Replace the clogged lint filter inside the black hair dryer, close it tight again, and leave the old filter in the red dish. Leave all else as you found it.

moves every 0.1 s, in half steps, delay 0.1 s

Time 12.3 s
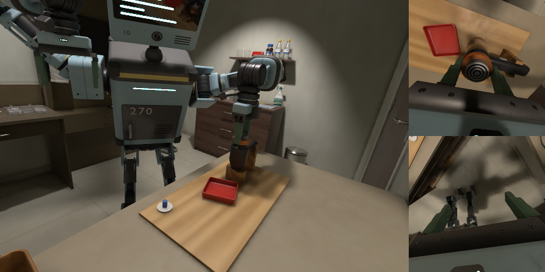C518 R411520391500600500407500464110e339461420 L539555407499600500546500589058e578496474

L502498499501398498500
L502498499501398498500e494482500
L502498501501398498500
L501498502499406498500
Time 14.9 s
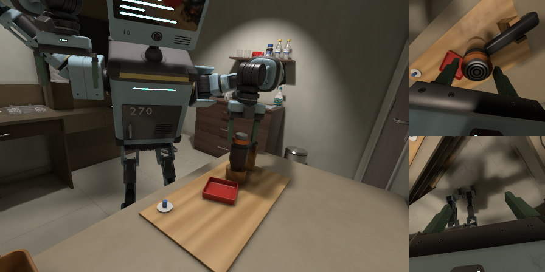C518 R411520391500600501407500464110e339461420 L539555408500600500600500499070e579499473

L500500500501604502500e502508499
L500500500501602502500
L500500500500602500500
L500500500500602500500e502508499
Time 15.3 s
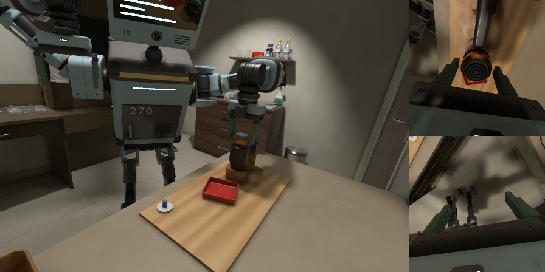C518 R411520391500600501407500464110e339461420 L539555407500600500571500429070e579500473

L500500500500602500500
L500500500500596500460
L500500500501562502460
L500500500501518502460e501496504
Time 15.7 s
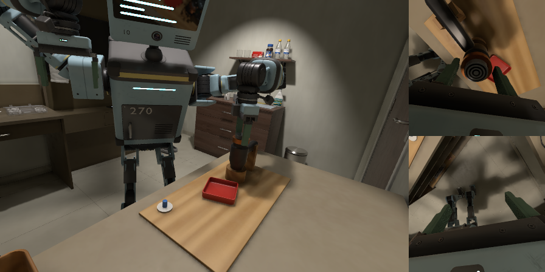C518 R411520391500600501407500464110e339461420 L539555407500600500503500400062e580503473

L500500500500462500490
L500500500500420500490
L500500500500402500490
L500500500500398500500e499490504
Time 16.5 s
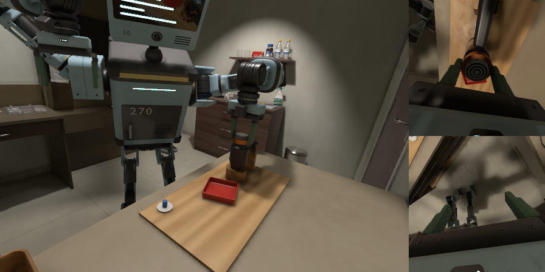C518 R411520391500600501407500464110e339461420 L539555407500600500584500446059e579501473

L500500500500400500500
L500500500500398500500e496486501
L500500500500398500500
L500500500501398498500
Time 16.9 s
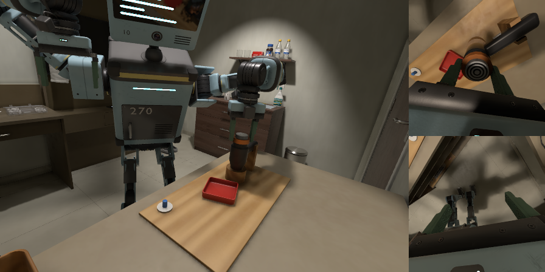C518 R411520391500600501407500464110e339461420 L539555407500600500598500520059e579498474

L500500500502398499500
L502500499500400500500e497486503
L502500499499398498500
L500500500501398498500
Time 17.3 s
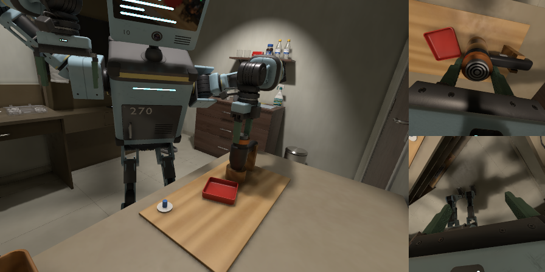C518 R411520391500600501407500464110e339461420 L539555407500600500549500587059e578495474

L500500500502398499500
L500498500500398500500e496488501
L500498500500400500500
L500496500500406500500
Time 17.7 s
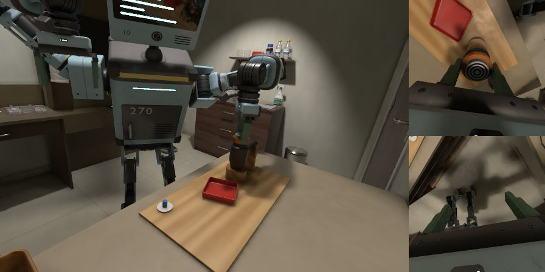C518 R411520391500600501407500464110e339461420 L539555407500600500484500599059e578494474

L500498500500440500500e496488501
hold
hold
hold
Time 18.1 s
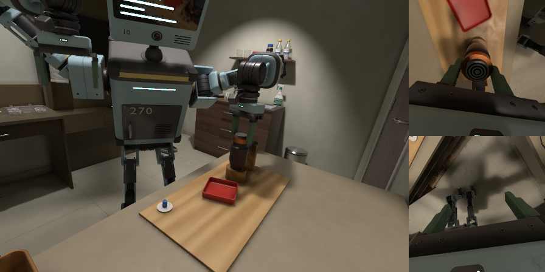C518 R411520391500600501407500464110e339461420 L539554407500600500442500581059e577491474

L500498500500500500513
L500494500
L500486500
L500482500
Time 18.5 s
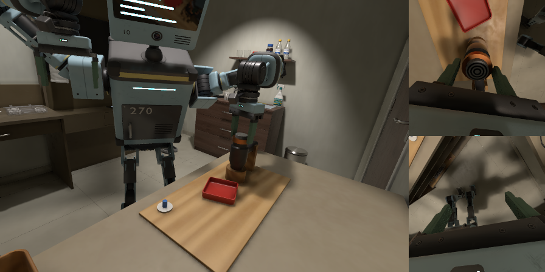C518 R411520391500600501407500464110e339461420 L539554407500600500442500582072e577491474

L500486500
hold
L500498500
L500498500500500500463
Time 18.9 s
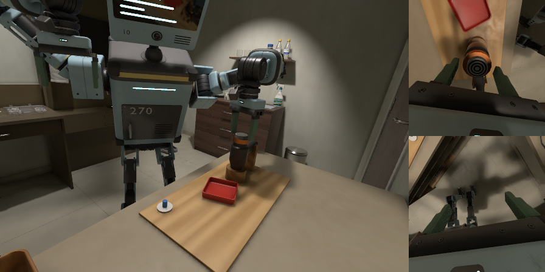C518 R411520391500600501407500464110e339461420 L539551408500600500442500582072e577490475

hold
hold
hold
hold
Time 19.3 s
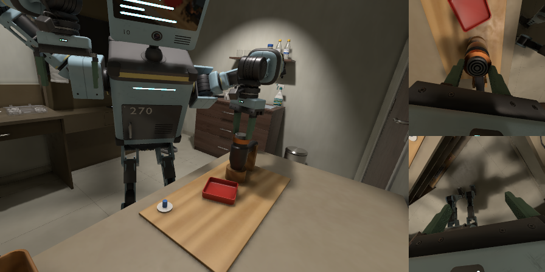C518 R411520391500600501407500464110e339461420 L539551407500600500442500582042e577490475

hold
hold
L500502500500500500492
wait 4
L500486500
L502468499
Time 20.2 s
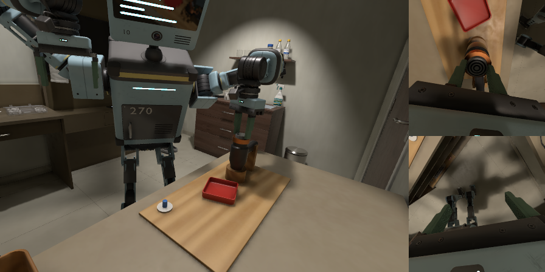C518 R411520391500600501407500464110e339461420 L539551408500600500442500582041e577490475

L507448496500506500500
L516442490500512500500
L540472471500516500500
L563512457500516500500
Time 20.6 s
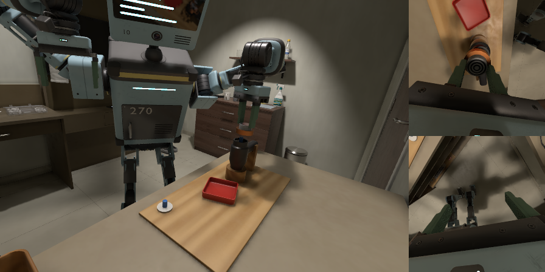C518 R411520391500600501407500464110e339461420 L542540406500600499447501585043e576487475

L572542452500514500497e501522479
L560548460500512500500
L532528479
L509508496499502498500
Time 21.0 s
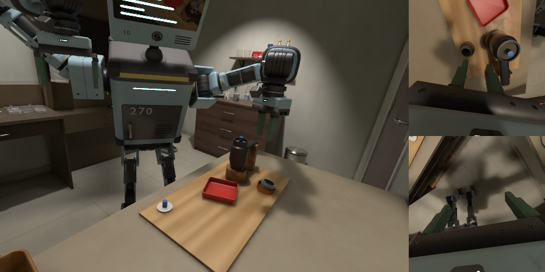C518 R411520391500600501407500464110e339461420 L555548396500600501456499590035e576492470

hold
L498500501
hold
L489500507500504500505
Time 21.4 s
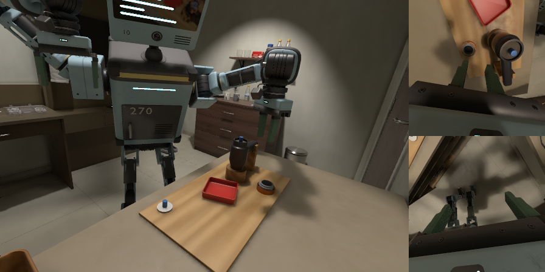C518 R411520391500600501407500464110e339461420 L555548396500600500456500590035e576492471

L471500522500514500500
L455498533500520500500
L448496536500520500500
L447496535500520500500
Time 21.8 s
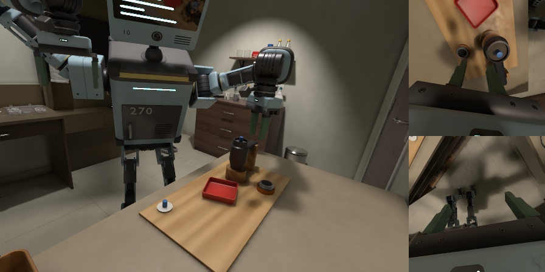C518 R411520391500600501407500464110e339461420 L548548402501600500466500594040e576492473

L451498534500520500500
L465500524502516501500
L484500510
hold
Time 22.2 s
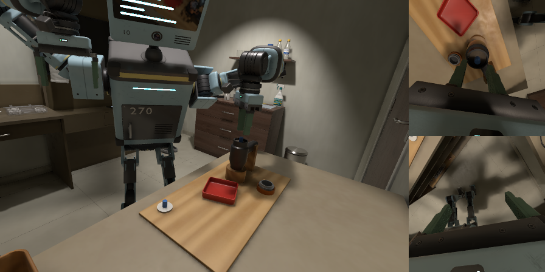C518 R411520391500600501407500464110e339461420 L539547408500600501478499598040e577491474

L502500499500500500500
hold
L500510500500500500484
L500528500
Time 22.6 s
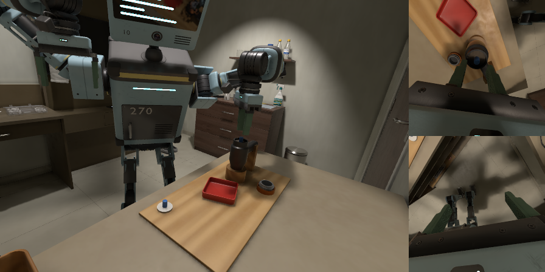C518 R411520391500600501407500464110e339461420 L539548408500600500479500598040e577491475

L500534500
L501524498
L500514500
L500506500
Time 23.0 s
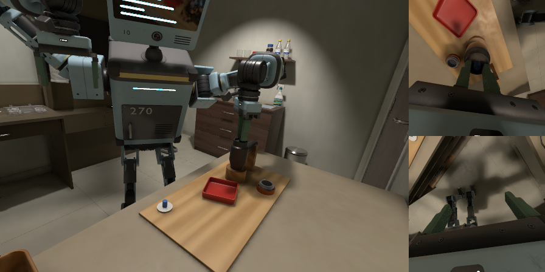C518 R411520391500600501407500464110e339461420 L539554408500600501479499598024e578494474

hold
hold
L500500500500500500483
Le499492502
hold
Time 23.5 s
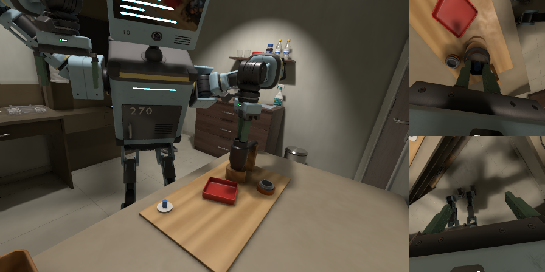C518 R411520391500600501407500464110e339461420 L539554408500600501479499598019e578494474

hold
hold
L500500500500500500495
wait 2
L500484500
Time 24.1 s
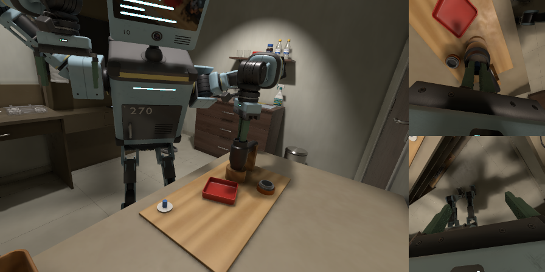C518 R411520391500600501407500464110e339461420 L539554408500600501479499598012e577493474

L498466499
L493452487
L485450473
L471480452
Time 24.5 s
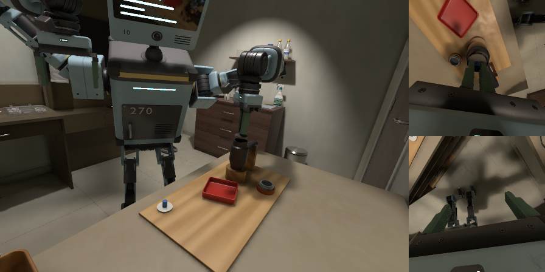C518 R411520391500600501407500464110e339461420 L538545405500600500478500598012e575489472

L460520436
L459548432
L462558435
L468568442e468522440
